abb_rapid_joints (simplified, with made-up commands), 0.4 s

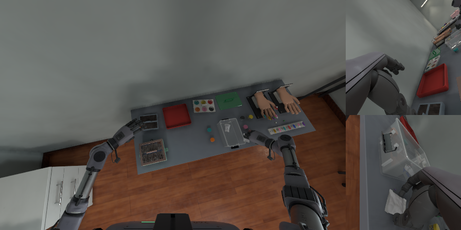R joints 3 43 52 100 -58 -120, 383 -545 18, 32 -7 -94, 47 87 10, 21, tips 14 21 124, 23 71 126, 5 44 74, -11 40 66, -27 38 59. L joints -25 29 122 81 -37 -65, 384 206 190, 45 -38 -81, -50 65 -58, 96, tips 15 12 123, 26 -105 124, 5 -106 125, -16 -106 122, -40 -102 103. Torso joints 560. Base. Head 0 69. Camera 216 0 897, 36 0 -93, 0 -100 0
T_ROB_R: MoveAbsJ [3.2,43.2,52.0,100.2,-58.4,-119.8], v10, fine, tool0;
T_ROB_R: g_MoveTo 21.3;
T_ROB_R: Set_thumb [14.1,20.9,124.1];
T_ROB_R: Set_index [22.6,70.7,125.5];
T_ROB_R: Set_middle [5.0,43.5,74.4];
T_ROB_R: Set_ring [-11.3,40.2,66.2];
T_ROB_R: Set_little [-27.1,38.0,59.1];
T_ROB_L: MoveAbsJ [-25.1,29.1,122.2,81.0,-37.2,-65.0], v10, fine, tool0;
T_ROB_L: g_MoveTo 96.0;
T_ROB_L: Set_thumb [15.0,12.0,123.1];
T_ROB_L: Set_index [25.9,-105.5,124.4];
T_ROB_L: Set_middle [5.0,-106.2,125.3];
T_ROB_L: Set_ring [-16.1,-106.4,121.7];
T_ROB_L: Set_little [-39.7,-102.1,103.2];
Set_torso [560.2];
Set_base [0.0,0.0,0.0];
Set_head [0.1,68.7];

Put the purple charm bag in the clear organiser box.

T_ROB_R: MoveAbsJ [3.2,43.2,51.9,100.4,-58.6,-120.0], v10, fine, tool0;
T_ROB_R: g_MoveTo 12.8;
T_ROB_R: Set_thumb [15.3,25.8,124.1];
T_ROB_R: Set_index [22.3,63.0,125.5];
T_ROB_R: Set_middle [5.0,43.6,73.6];
T_ROB_R: Set_ring [-11.5,40.3,65.8];
T_ROB_R: Set_little [-27.4,37.8,58.3];
T_ROB_L: Set_thumb [15.0,11.9,123.1];
T_ROB_L: Set_index [25.9,-105.4,124.4];
Set_base [0.0,-0.2,0.0];
